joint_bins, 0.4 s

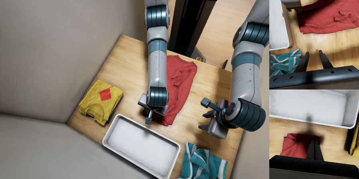R joints 31 -13 -10 58 -14 -88 24, 664 -83 40, 8 -13 -99, -16 -98 11, 2. L joints 31 -1 -6 77 7 -108 -91, 651 171 132, -1 -9 -100, -99 15 0, 46. Torso joints 931. Camera 789 -23 812, -27 -21 -94, -31 94 -12

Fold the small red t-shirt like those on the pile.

134 127 118 110 123 132 140 1 128 128 128 128 128 128 128 91 128
